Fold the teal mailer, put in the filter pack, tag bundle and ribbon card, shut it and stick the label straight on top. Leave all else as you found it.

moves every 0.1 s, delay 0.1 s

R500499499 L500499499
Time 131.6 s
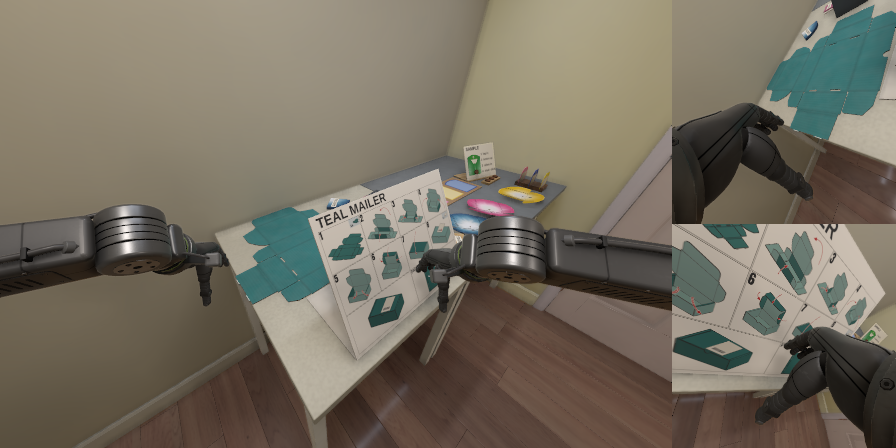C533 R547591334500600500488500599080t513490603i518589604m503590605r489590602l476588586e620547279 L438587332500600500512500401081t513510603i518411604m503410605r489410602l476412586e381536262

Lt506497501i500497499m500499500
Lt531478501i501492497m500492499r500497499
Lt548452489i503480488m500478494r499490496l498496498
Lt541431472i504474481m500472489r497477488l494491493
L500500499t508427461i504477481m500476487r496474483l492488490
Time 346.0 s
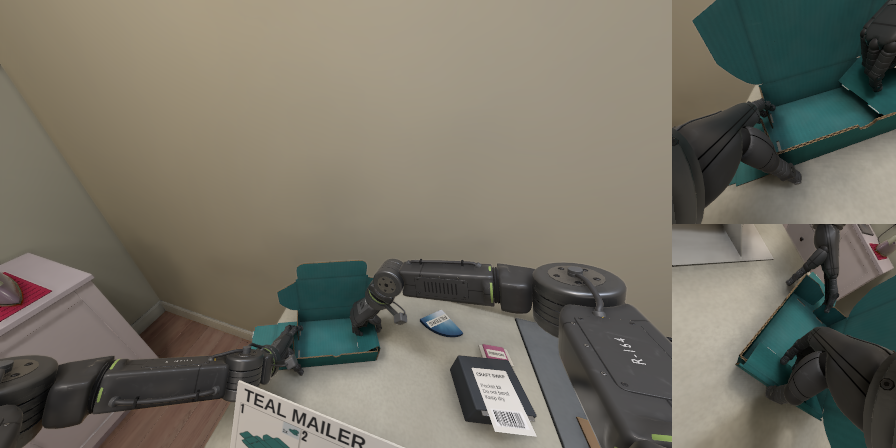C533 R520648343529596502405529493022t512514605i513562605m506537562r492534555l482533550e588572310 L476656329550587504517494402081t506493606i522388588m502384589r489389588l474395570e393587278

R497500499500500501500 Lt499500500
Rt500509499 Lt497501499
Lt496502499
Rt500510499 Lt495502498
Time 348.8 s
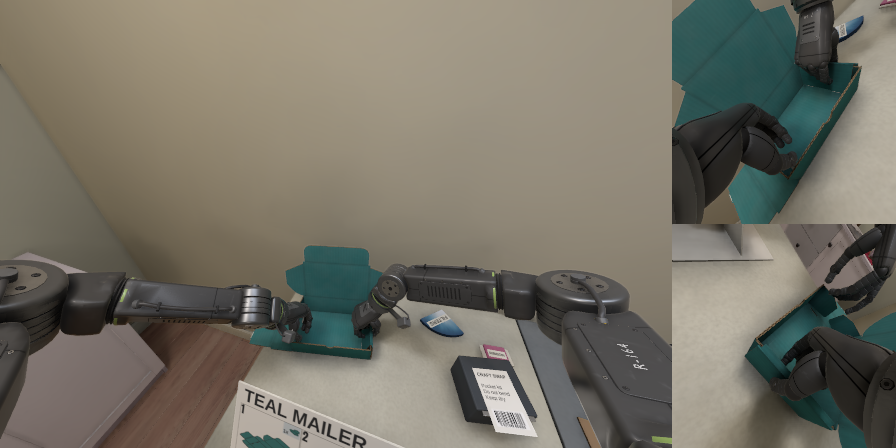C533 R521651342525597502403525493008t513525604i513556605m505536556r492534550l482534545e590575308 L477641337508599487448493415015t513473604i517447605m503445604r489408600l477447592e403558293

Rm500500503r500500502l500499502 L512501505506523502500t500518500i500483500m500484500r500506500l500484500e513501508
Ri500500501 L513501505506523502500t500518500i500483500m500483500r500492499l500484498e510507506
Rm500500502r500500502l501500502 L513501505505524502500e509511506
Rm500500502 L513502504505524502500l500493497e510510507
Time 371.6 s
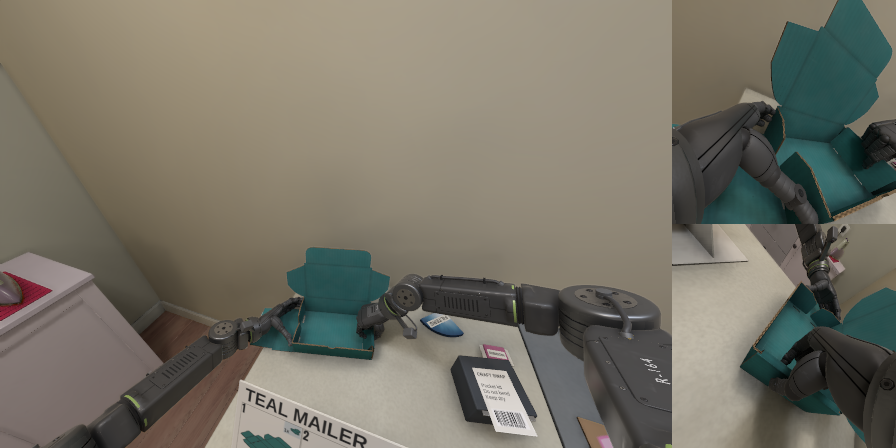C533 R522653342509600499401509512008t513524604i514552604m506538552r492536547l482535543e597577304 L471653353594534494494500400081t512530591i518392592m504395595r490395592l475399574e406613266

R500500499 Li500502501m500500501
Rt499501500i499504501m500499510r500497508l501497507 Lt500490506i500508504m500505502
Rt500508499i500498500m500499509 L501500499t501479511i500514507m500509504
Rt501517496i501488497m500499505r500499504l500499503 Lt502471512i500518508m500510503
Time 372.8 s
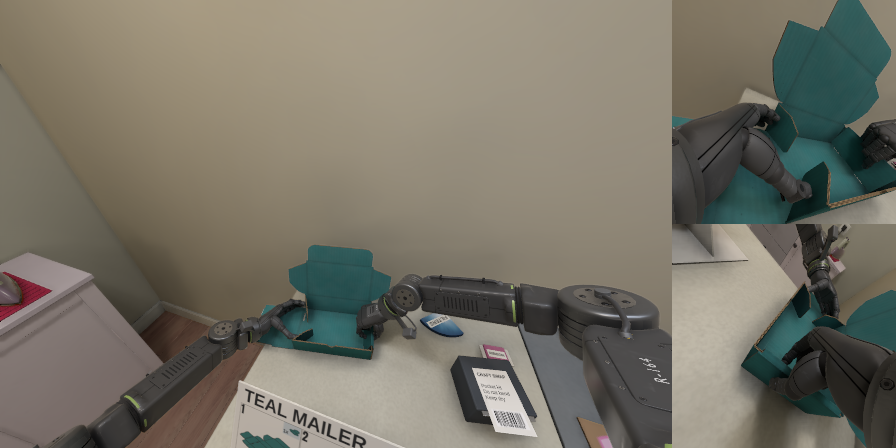C533 R521653342509600499401509512007t513525604i514552604m506538557r492534549l482534544e596577304 L471653353594534494494500400081t513511601i517402598m503399597r490395593l476399575e406613266

Rt499502500i499503501l500500501 Lt500509496i500497498
Rt499501500m500498501r500500502l500499502 Lt500508496i500497498m500499500
Rt500501500i500502500m500499502r500500502l500499503 Lm500499500
Ri500501500m500499503r500500503 Lt500505497
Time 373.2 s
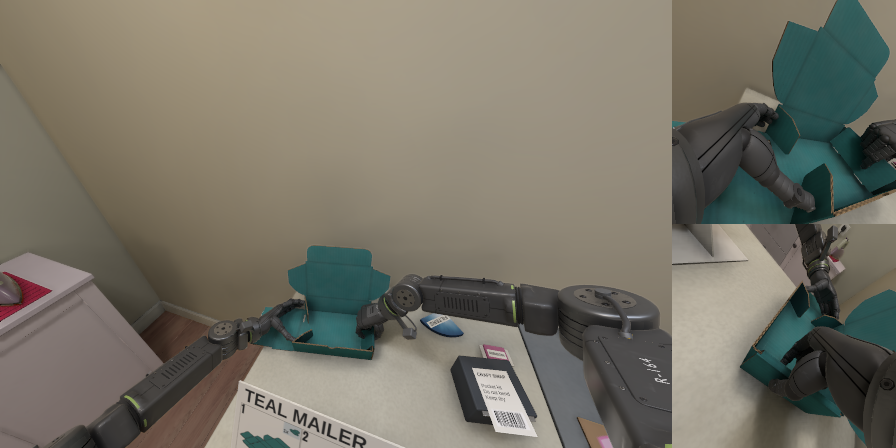C533 R521653342509600499401509512011t513523605i513556605m506537557r492535550l482534545e597577303 L471653353594534494494500400081t512519598i517399596m503397596r490395593l476399575e406614266

Ri500501500l500499502
Rt500505499i500497500 Li501498499
Rt501510497i501492498m500500499r500500499l500500499
Rt501511497i501491498m500500497r499500498 Lt501502499m500499500
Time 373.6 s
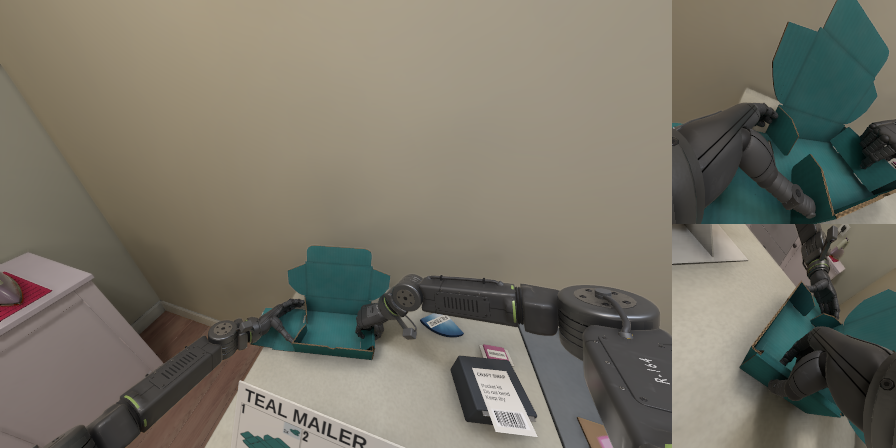C533 R521653342509600499401509512011t513522605i513556605m506536559r492535553l482533548e597577303 L471653353594534494494500400081t512522596i517398595m503397596r490395593l476399575e406613266

Rt501509498i501494499l501501498
Rt500509498i500497499r500500498l501501498
Rt500507498i500499499m500500498r500500498
Rt500506499i499500500r500501498l500500499
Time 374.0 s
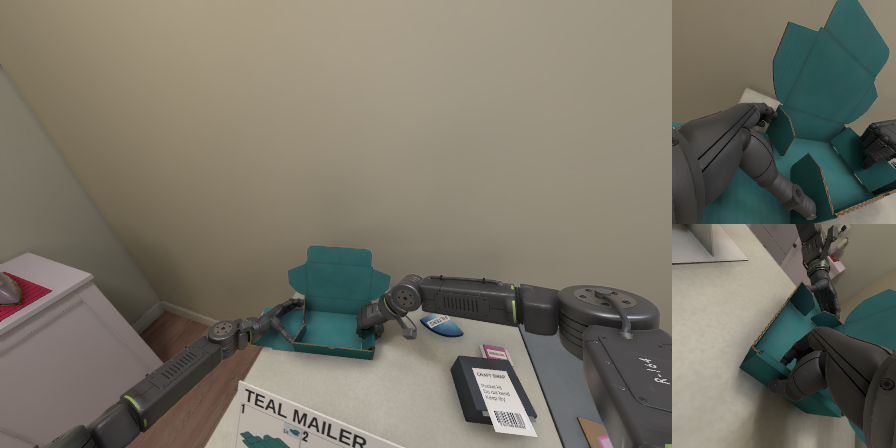C533 R522653342509600499401509512009t513523604i513554605m506537556r492535550l482534545e597577303 L471653353594534494494500400081t512523596i517397595m503396596r490395593l476399575e406613266

Rr500501500
Rt500508498i500497499
Rt500506499i501498500 Lt501502499l500500501
Rt500504499i501500500m500500501l500500501 L499499497500500497500t501504498i501497499m500498498r500498499l500499499
Rm500500502r500499501 L498499496499500494500t501506496i501495496m500495496r500495496l499496496
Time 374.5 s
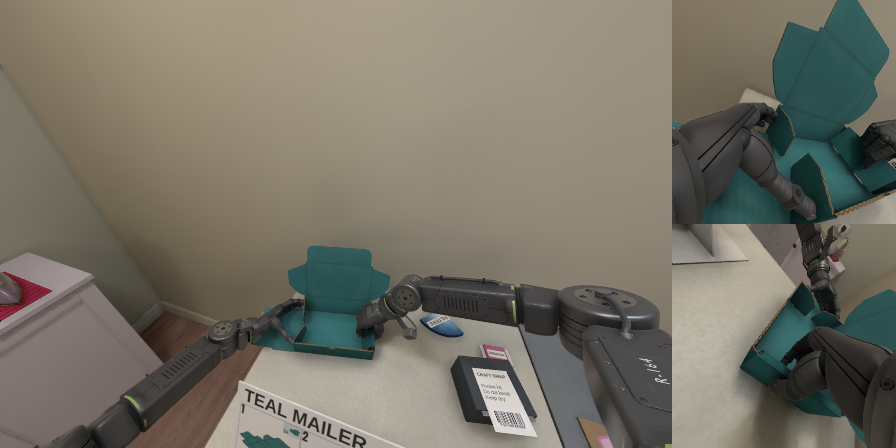C533 R522653342509600499401509512010t513523604i513554605m506537555r492535550l482534545e597577303 L471653353594534494494500400081t512523596i517397595m503396596r490395593l476399575e406613266

Rt500503499i500501500l500500501 L497500495499500492500t501507494i500494495m500494495r500494495l499496495
Rm500500503r500499502l501499502 L496499496500500492500t501505494l499497496
Rt500506499i500496499m500500502r500500501l501500501 L497500497500500494500t500502497
Rt501510498i501493498m499500500r500501499l500500499
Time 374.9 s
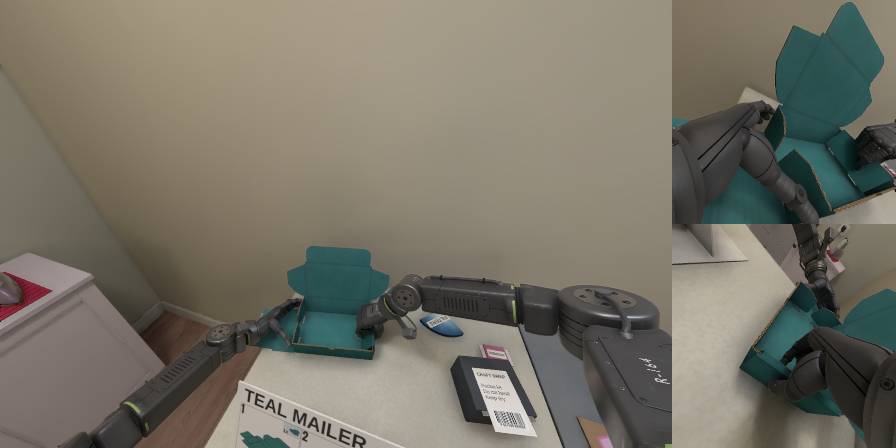C533 R521653342509600499401509512011t513523604i513556605m506537556r492534551l482534546e596577304 L470653352596527494494500400081t513531590i517391590m503390592r490390588l474395570e408616264

Rt501512497i501491498m500500498r500500498
Rt501511497i501493498r500500498l500500498
Rt501510498i500495499m500500498r500500498
Rt501508498i500498499m500500498l500501498
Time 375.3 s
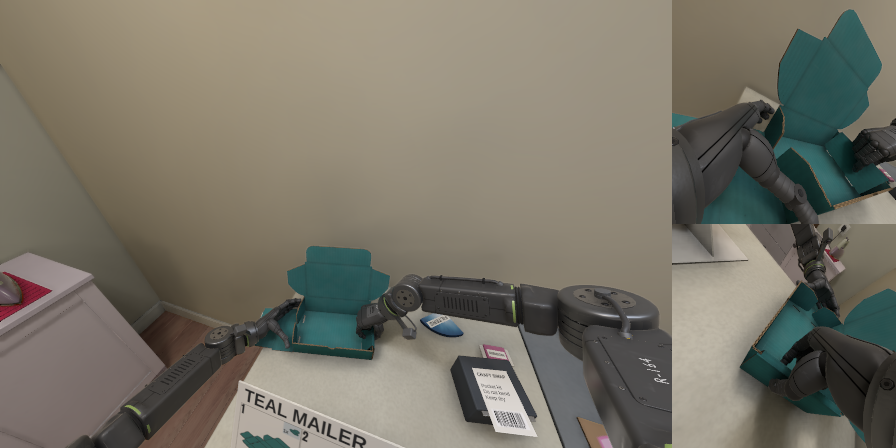C533 R521653342509600499401509512009t513524604i514553604m505538556r492535550l482534545e596577303 L470653351597524494494500400081t513531589i517390590m503389591r490389587l474395569e408616264

Rt500506499i499500500r500501499l500501499
Rt500504499m500499500r500501500l500500501
Rt500503499i500501500m500499502r500500502 L500499498
Rt500502499m500499503l501499502
